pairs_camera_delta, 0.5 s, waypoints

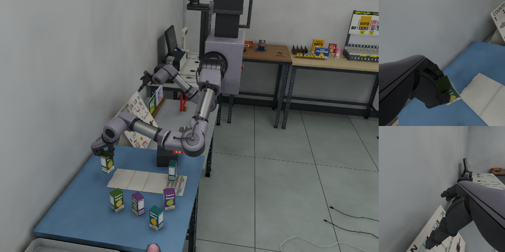R -301 -259 2106, -69 51 51, 7 -65 75, 96, tips 15 -12 123, 26 105 124, 5 106 125, -16 106 122, -40 102 103. L -374 134 1522, 6 81 59, 88 24 -41, 29, tips 15 -25 124, 22 -69 125, 5 -70 125, -12 -42 56, -28 -40 51. Base. Camera 1865, 3 -88 -47

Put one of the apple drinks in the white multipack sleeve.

R: position x=+0 y=+0 z=+0 rotation rx=-0.1 ry=-0.1 rz=+0.0 | L: position x=+67 y=-65 z=+121 rotation rx=+0.6 ry=-5.0 rz=-2.1 grip=-15 thumb thumb_x=+1 thumb_y=-11 thumb_z=-3 index index_x=+0 index_y=+6 index_z=-2 middle middle_x=+0 middle_y=+4 middle_z=-2 ring ring_x=+0 ring_y=+0 ring_z=+0 little little_x=+0 little_y=+0 little_z=+1
